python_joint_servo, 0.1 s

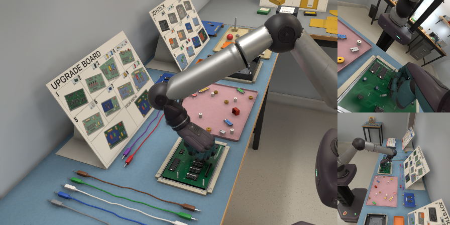R joints -5 49 22 71 -2 96 -154, 483 162 15, 0 0 -100, -100 -1 0, 0, tips 18 40 105, 20 50 106, 6 45 63, -10 43 56, -22 42 51. Torso joints 596. Base. Camera 276 859 693, 33 -75 -57, -92 -39 -3
arm.servo_j([-0.094, 0.858, 0.391, 1.243, -0.031, 1.682, -2.692])
arm.gripper.move(0.000)
arm.move_thumb(0.018, 0.040, 0.105)
arm.move_index(0.020, 0.050, 0.106)
arm.move_middle(0.006, 0.045, 0.063)
arm.move_ring(-0.010, 0.043, 0.056)
arm.move_little(-0.022, 0.042, 0.051)
torso.move(0.596)
base.move(0.000, 0.000, 0.000)

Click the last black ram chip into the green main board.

arm.servo_j([-0.086, 0.844, 0.395, 1.245, -0.023, 1.689, -2.691])
arm.move_thumb(0.019, 0.046, 0.103)
arm.move_index(0.021, 0.045, 0.104)
arm.move_little(-0.022, 0.042, 0.052)
